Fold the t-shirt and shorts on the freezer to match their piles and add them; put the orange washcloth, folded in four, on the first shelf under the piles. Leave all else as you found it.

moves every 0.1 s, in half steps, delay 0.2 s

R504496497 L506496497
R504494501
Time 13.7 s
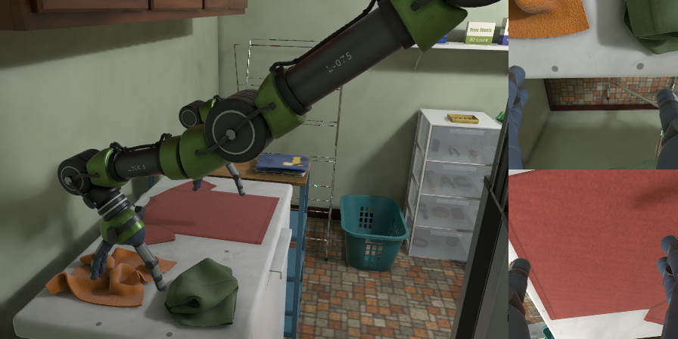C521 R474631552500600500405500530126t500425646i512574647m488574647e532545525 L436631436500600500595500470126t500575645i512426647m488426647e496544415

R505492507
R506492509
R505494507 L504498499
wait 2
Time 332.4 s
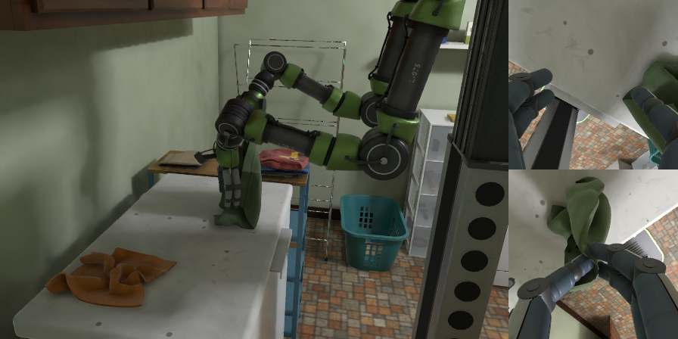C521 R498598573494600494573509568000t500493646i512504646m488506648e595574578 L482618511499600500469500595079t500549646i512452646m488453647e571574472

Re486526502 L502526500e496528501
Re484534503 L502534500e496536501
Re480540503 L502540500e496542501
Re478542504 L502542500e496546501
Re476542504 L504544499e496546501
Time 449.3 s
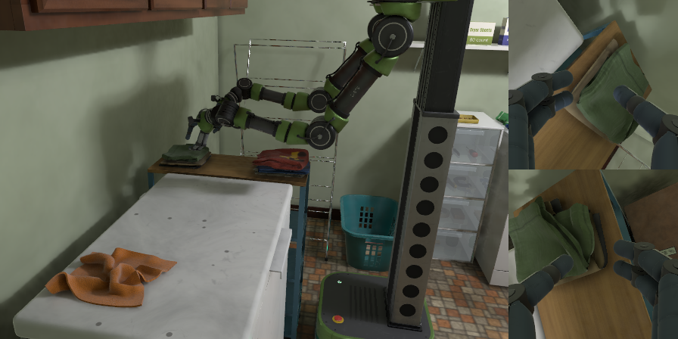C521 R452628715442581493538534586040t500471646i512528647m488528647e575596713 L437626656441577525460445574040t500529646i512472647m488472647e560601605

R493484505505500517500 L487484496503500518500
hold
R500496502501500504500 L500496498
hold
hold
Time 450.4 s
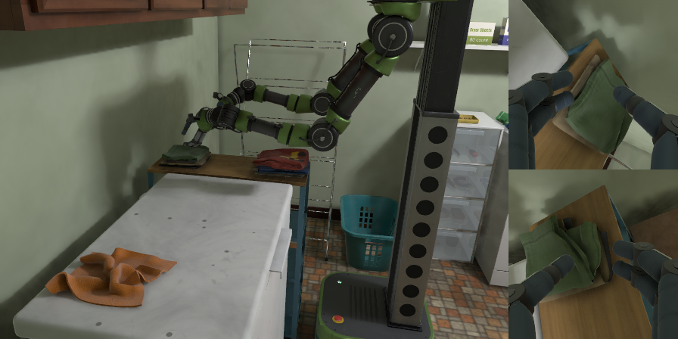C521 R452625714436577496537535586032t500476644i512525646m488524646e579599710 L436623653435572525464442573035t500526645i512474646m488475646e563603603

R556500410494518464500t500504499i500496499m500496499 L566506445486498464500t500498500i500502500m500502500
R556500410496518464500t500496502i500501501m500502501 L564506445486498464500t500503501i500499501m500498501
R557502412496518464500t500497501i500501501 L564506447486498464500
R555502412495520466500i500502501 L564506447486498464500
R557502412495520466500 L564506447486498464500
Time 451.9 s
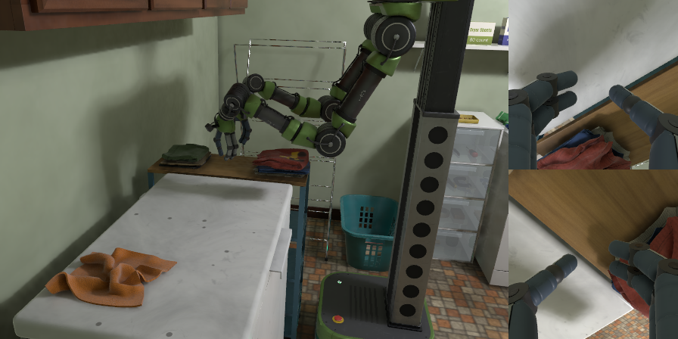C521 R485628663499600500579500561032t500475646i512524647m488523647e580599689 L475628622500600501438499579032t500525645i512476646m488476647e565604597

hold
hold
hold
L503498504
hold
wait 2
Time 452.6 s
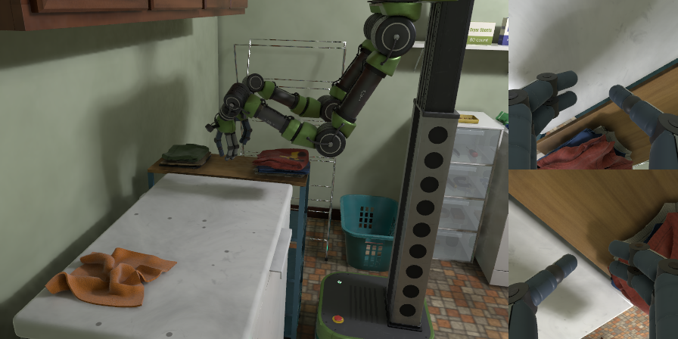C521 R485628663500600500579500561032t500475646i512524647m488523647e580599689 L475628622500600500438500579032t500525645i512476646m488476647e565604597

hold
B500503500
B500508500
B500515500
B500521500
B500527500
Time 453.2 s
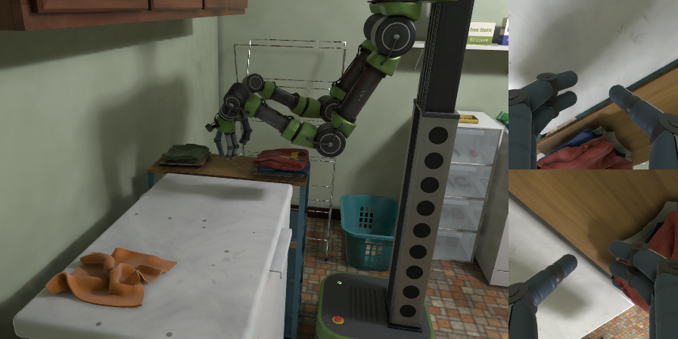C521 R485628661500600500579500561032t500475646i512524647m488523647e579599687 L474628620500600500438500579032t500525645i512476646m488476647e565604594

B500533500
B499538500
B499543500
B500548500
L502498498 B500553500
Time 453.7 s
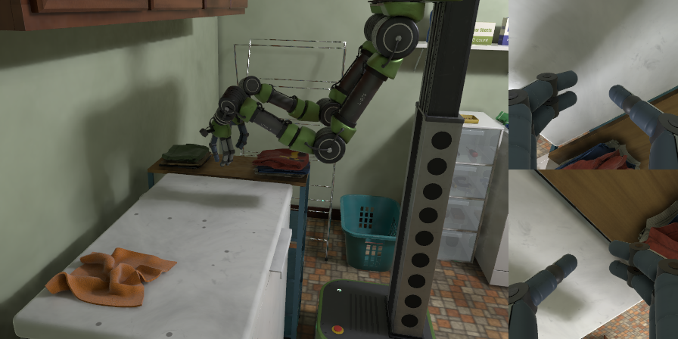C521 R481628643500600500579500561032t500475646i512524647m488523647e576599669 L471628602500600500438500579032t500525645i512476646m488476647e561604577

B500557500
B499560501
B499563501
B499566500
B500569500
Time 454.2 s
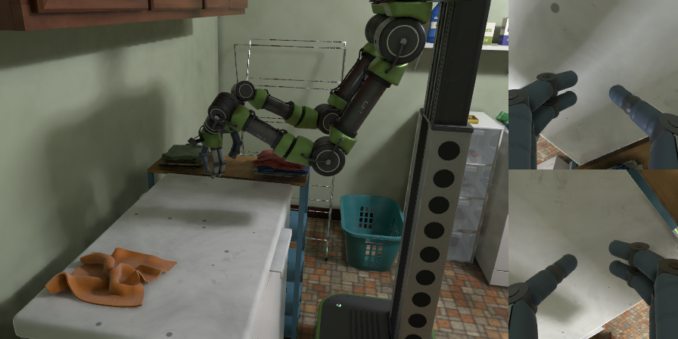C521 R475628613500600500579500562032t500475646i512524647m488523647e570599640 L465628572500600500438500578032t500525645i512476646m488476647e555604548

B500570500
B500571500
B499572500
B499573500
B499572500
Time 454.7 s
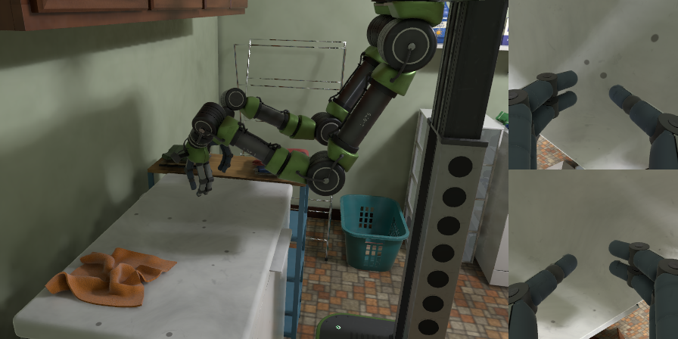C521 R467628578500600500579500562032t500475646i512524647m488523647e562599604 L457628537500600500438500579032t500525645i512476646m488476647e548604512

B500571500
B500569501
B500568501
B499565500
B499562500
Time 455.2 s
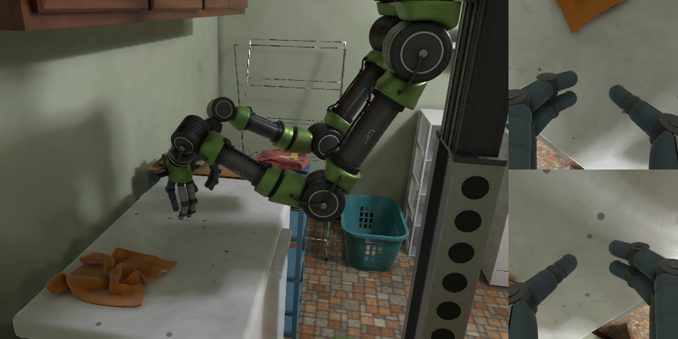C521 R459628538500600500579500562032t500475646i512524647m488523647e555599568 L449628497500600501438500578032t500525645i512476646m488476647e540604476

B499558500
B500555500
B500550500
B500546500
B500540500
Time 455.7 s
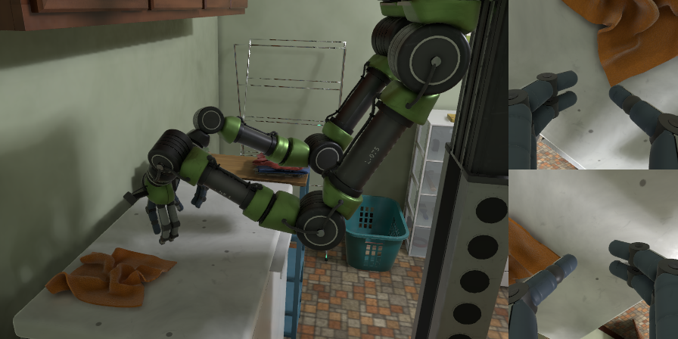C521 R454628512500600500579500562032t500475646i512524647m488523647e549599539 L444628471500600501438499578032t500525645i512476646m488476647e535604447

B500535500
B500529500
B499524500
B499518500
B500512500
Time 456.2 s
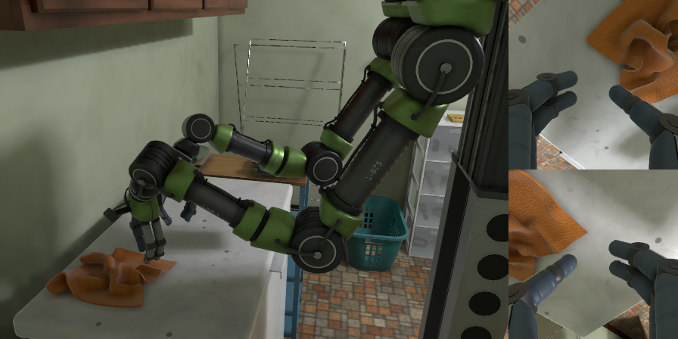C521 R451628495500600500579500562032t500475646i512524647m488523647e545599522 L440628454500600501438500578032t500525645i512476646m488476647e531604430

hold
hold
hold
hold
hold
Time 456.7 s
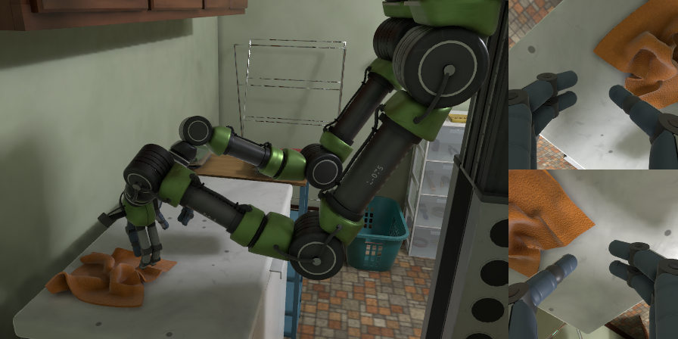C521 R450628492500600500579500562032t500475646i512524647m488523647e545599519 L440628452500600500438500578032t500525645i512476646m488476647e530604427

hold
hold
hold
hold
R500508502498502502500 L498508502500498502500
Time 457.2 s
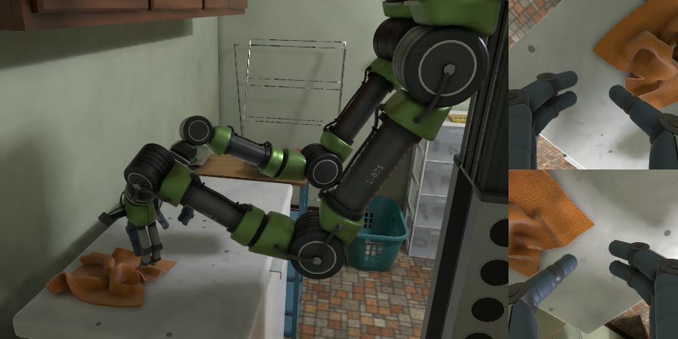C521 R450628492500600500579500562032t500475646i512524647m488523647e545599519 L440628451500600501438500578032t500525645i512476646m488476647e530604427

R498520500498504502500 L496520501502496502500
R494538501497508505500 L490538502505494503500
R488550500495510507500 L486550502505492505500
R486558500495512507500 L482558503505492507500
R486560500495512507500 L482558503505492507500
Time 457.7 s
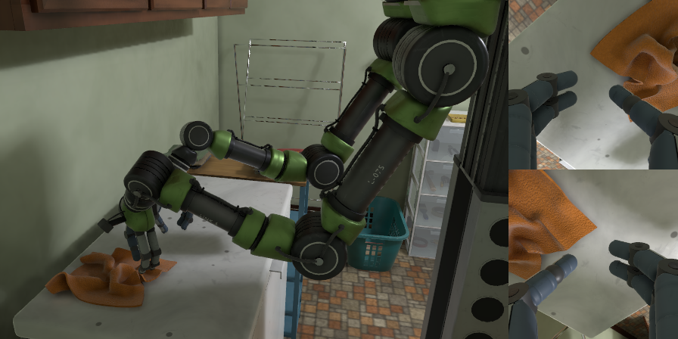C521 R449633492498600499581503559032t500475646i512524647m488523647e546600520 L438633452498600502436497577032t500525645i512476646m488476647e532605426

R490560502495510507500 L484560503507492507500
R492562501495508507500 L488560502505492505500
R496562501 L494562501
R498560500 L498558500
R500552500500502502500 L500550500
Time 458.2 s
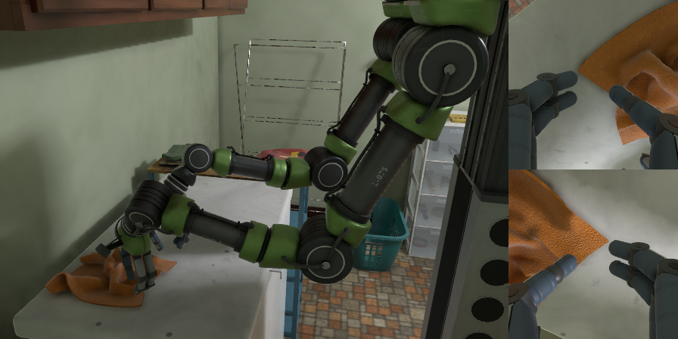C521 R446647492493600495585508552032t500475646i512524647m488524647e549602520 L434647452494600506432492572032t500525645i512476646m488476647e535606426

R502540500 L502538500
L502522500
R502508502
R502500502
hold
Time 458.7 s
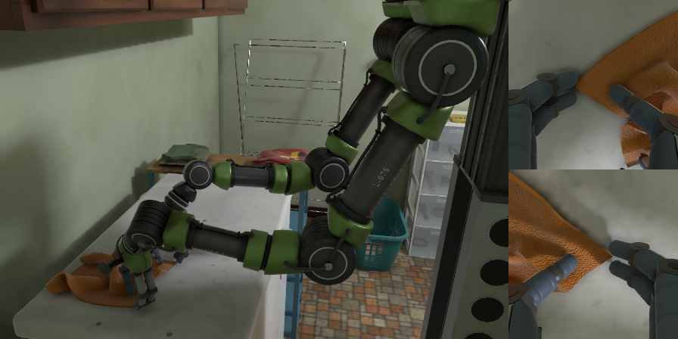C521 R445655492493600496585509552032t500475646i512524647m488524647e550602520 L434655452494600506431492572032t500525645i512476646m488476647e535607426

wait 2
R502500500 L502500502
R502502500 L502502502
R502504500
R502506500 L502502502
L502502502
R502506502 L502504502
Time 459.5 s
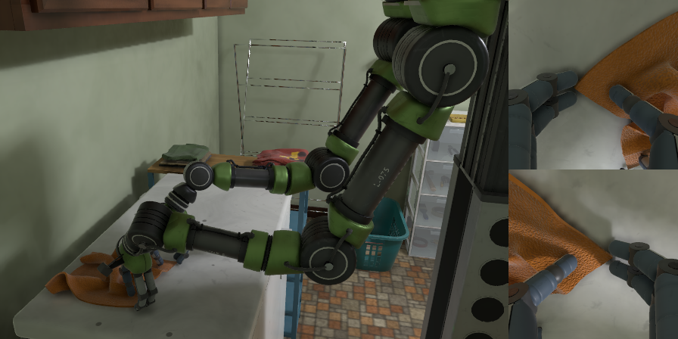C521 R445656492493600496585509552032t500475646i512524647m488524647e550602520 L434655452494600506431492572032t500525645i512476646m488476647e535607426

L502504500
L500504500
Rm500501500
hold
hold
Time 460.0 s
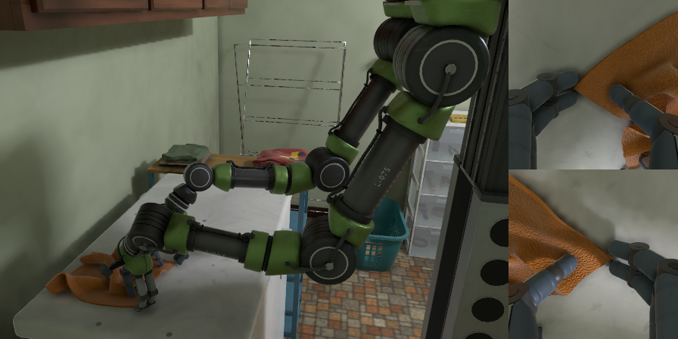C521 R446656492493600496585509552032t500475646i512524646m488523647e550602520 L434656452494600506431492572032t500525645i512476646m488476646e535607426

R500504500502500498500 L500504500500500498500
R500504500503500493500 L500504500495500497500
R500506500507500491500m500502500 L500504502493500493500
R500506500506500489500 L500504502491500491500
R502504500507500491500 L500502502491500491500m500499501
Rm500499500
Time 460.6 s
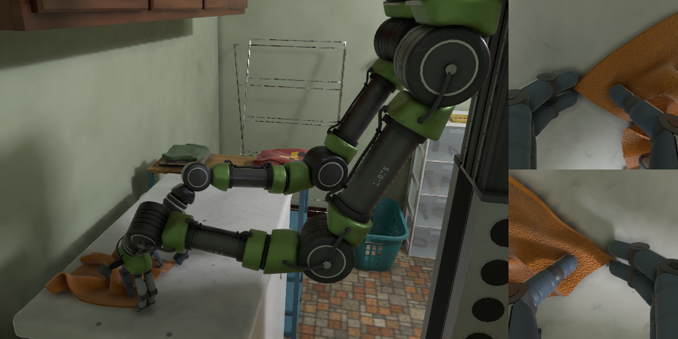C521 R445656492496600498585504552032t500475646i512524646m488524646e547601519 L434656452497600503431495572031t500525645i512476646m488476646e533606426

Rt500499500m500499500 L502504500t500501501
Lm500501499
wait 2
R502504502t500504500i500495500m500496500 Lt500496500i500505500m500505500
R500504500 L502504502m500504500
R498504500i500495500m500496500 L500504502t500496500i500505500m500504500
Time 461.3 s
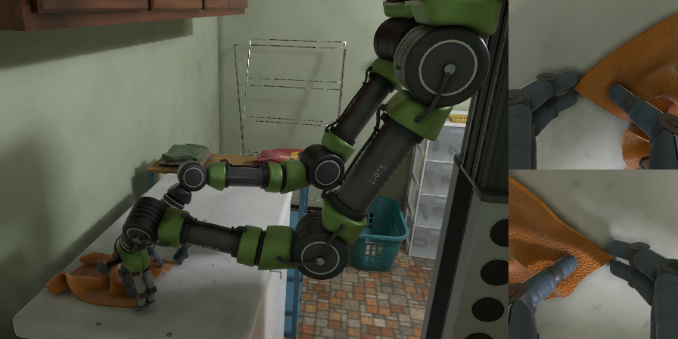C521 R445656492499600500585501552032t500475645i512524647m488524646e546600519 L434656452499600500431499572031t500524645i512476647m488477646e532605427

R498504498t500504500i500495500m500496500 L499504504t500496500i500505500m500504500
Ri500495500m500496500 Lt500496500i500505500m500504500
R500504500500500498500t500503501i500495500m500496500 L499504504t500496500i500505500m500504500
R498504500t500503501i500495500m500496500 Lt500496500i500505500m500504500
R498504498t500503501i500495500m500496500 L499502504i500505500m500504500
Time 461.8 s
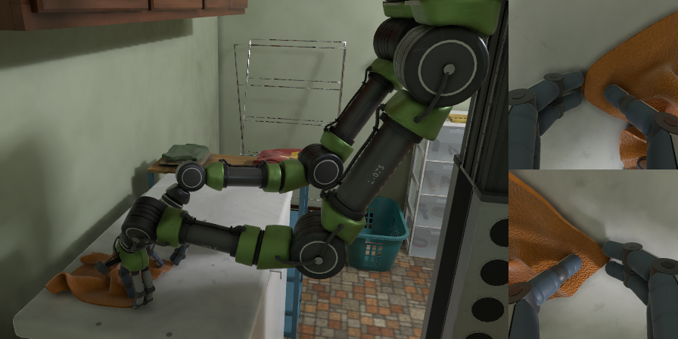C521 R444656491499600500585501552020t500480645i512516647m488518646e545599519 L433656453499600500431499572018t500519645i512483647m488483646e531605427

R498504498t500504500i500495500m500496500 Lt500497501i500505500m500504500
Rt500504500i500494500m500496500 L499504504t500497501i500505500m500504500
R500504500t500504500i500494499m500495500 L499504504t500497501i500505500m500504500
R500504500t500504500i500494499m500495500 L499504504t500496500i500505500m500504500
R500504498t500504500i500494499m500495500 Lt500496500i500506500m500505500
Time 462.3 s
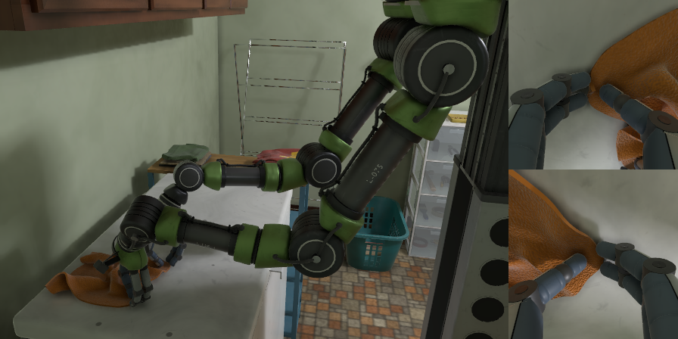C521 R443656491499600500585501552009t500486645i512510647m488513646e543598518 L432656454499600500431499572007t500514645i512490647m488488646e530604428

R500504500t500504500i500495500m500495500 Lt500496500i500506499m500505500
Rt500504501i500495500m500495500 Lt500496500i500507499m500505500
Ri500495500m500495500 Lt500501500m500506500
Rt500504501m500495500 Lt500501500i500506499m500506499
R504504501t500505500m500494500 L502502500m500507499
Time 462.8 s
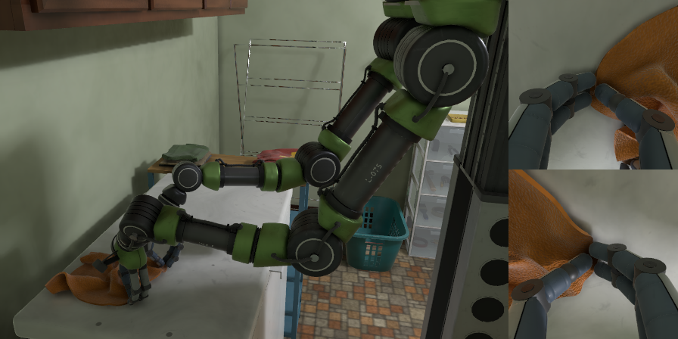C521 R443656490499600500585501552000t500491646i512504647m488506647e543598518 L432656454499600500431499572000t500510646i512495648m488493648e530604428

Rt500506500 Lt500493498i500507497m500505497
Rt500503499m500498499 Lt500487495i500511494m500509495
Rt500508496i500492496m500493496 Lt500482492i500514492m500512493
Rt500514493i500487494m500488494 L502502502
Rt500518490i500484492m500485492
